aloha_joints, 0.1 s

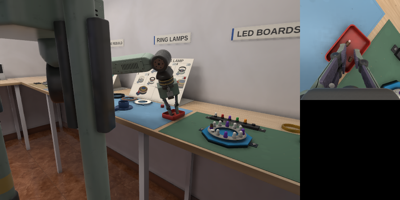R joints -41 89 81 135 106 88 69, 616 -191 855, 35 -17 -92, 27 -93 27, 17. Torso joints 619. Base. Camera -129 -317 1096, 92 30 -25, 31 -95 0
[-0.710, 1.554, 1.422, 2.348, 1.845, 1.539, 1.196, 0.14, 0.619, 0.000, 0.000, 0.000]

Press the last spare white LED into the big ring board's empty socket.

[-0.709, 1.554, 1.422, 2.347, 1.844, 1.540, 1.196, 0.20, 0.619, 0.000, 0.000, 0.000]
